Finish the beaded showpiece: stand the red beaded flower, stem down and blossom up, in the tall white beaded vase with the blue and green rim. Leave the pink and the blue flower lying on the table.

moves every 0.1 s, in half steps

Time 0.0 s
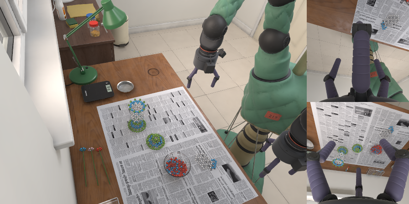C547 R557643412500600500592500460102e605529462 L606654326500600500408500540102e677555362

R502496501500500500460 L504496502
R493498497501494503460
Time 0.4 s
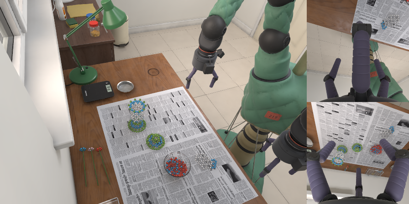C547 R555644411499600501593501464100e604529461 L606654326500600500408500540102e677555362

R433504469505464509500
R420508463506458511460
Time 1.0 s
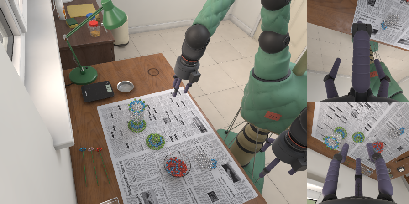C547 R534646401489599504599511501043e592535451 L606655326500600500408500540102e677555362

R413508460507452514500
R413510458505454513500
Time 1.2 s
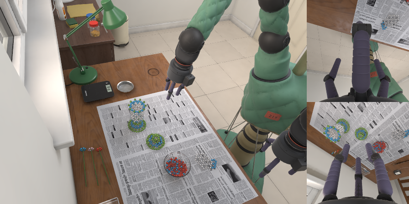C547 R526647398485599504598514515043e588538448 L606655326500600500408500540102e677555362

R413510458505454513500
R413512460505454513500
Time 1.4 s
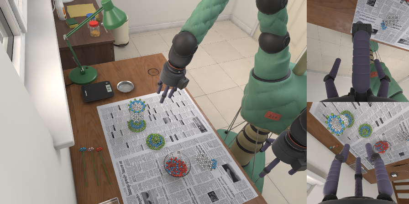C547 R519649394482598504595517528043e585541445 L606655326500600500408500540102e677555362

R414512461507452514500
R414514461507452514500
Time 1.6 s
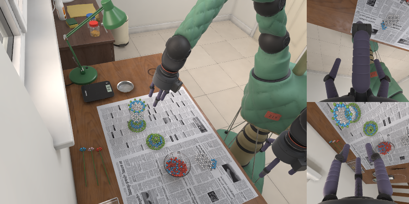C547 R512650391478598503589519541043e581544441 L606655326500600500408500540102e677555362

R415514459507452514500
R415514459505454513500
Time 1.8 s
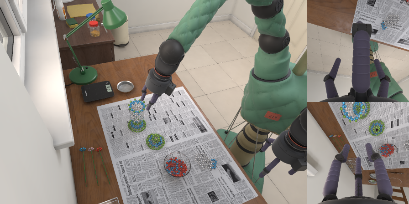C547 R504652387474597502582521553043e578547438 L606655326500600500408500540102e677555362

R415514459505454513500
R414516461507454514500
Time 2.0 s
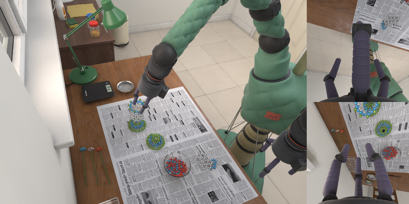C547 R497653384471596500574522564043e574551435 L606655326500600500408500540102e677555362

R414518461507452514500
R414522461507452514500
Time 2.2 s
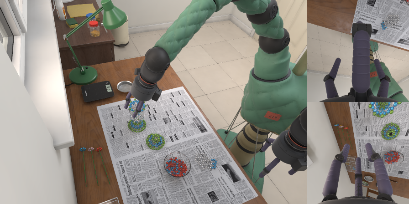C547 R490655381468595498564523574043e571556433 L606655326500600500408500540102e677555362

R417524460505452513500
R417526460505454513500
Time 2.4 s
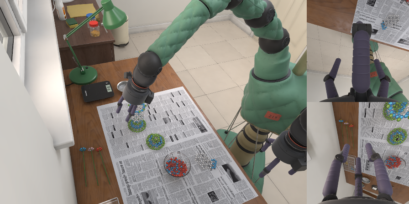C547 R482658377466594495552523582043e567561430 L606655326500600500408500540102e677555362

R419528461505454513500
R421532462507454514500
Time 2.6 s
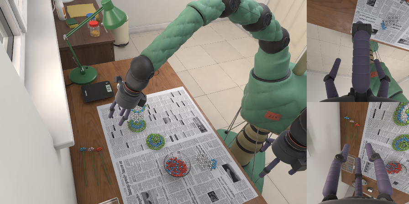C547 R475660374463593492540523589043e564567427 L606655326500600500408500540102e677555362

R423538462507452514500
R430540466505456513500
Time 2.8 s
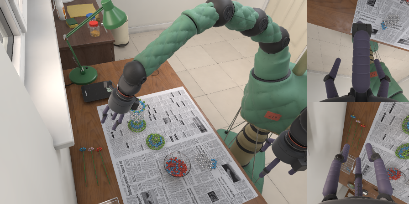C547 R469664371462592489527522594043e561574424 L606655326500600500408500540102e677555362

R440540472504460511500
R455536478502468510500
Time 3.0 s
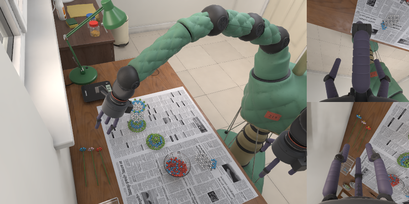C547 R464667368461591486516521596043e558581422 L606655326500600500408500540102e677555362

R467530486503474508500
R481518489501482507500
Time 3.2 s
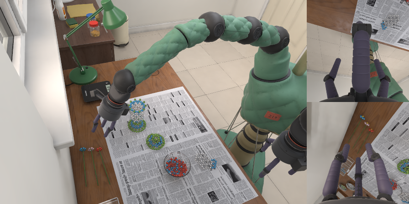C547 R461670367460590484508521598043e557586421 L606655326500600500408500540102e677555362

hold
R500500500
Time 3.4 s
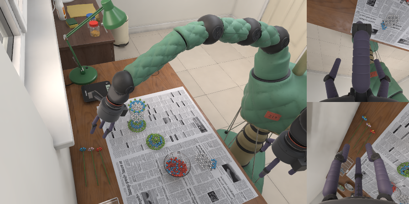C547 R460671366459590483505521598043e556589421 L606655326500600500408500540102e677555362

hold
hold
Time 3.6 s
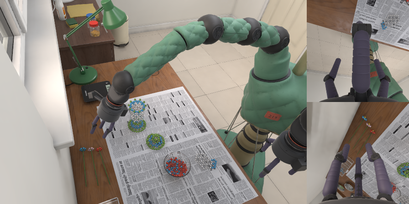C547 R460671367459590483505521598043e556588421 L606655326500600500408500540102e677555362

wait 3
R506494501
R506490501
